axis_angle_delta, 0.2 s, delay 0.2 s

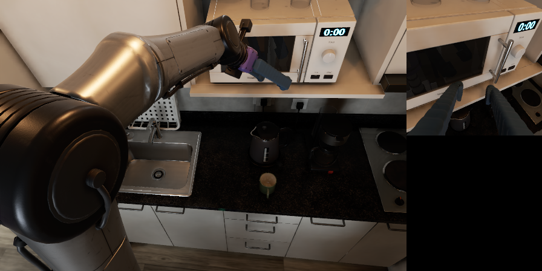R 763 -291 658, 59 -37 -72, -53 -85 1, 62. Camera 5 -210 1273, 62 16 -77, 12 -99 -10

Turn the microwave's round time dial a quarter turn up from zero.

position: -3.1 -5.4 1.0; rotation: -0.37 -0.84 0.39 14.8
